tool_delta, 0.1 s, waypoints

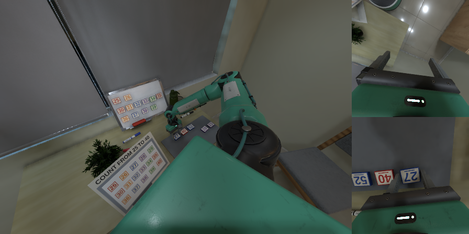R 6 710 506, 18 96 -19, -73 0 -69, 56. L -664 184 -175, 0 100 0, -64 0 -77, 110. Base. Head -50 45. Camera 1488, 0 71 70, 100 0 0

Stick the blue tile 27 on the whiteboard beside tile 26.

R499500499501499501485 L500500500 B500500500 E503499
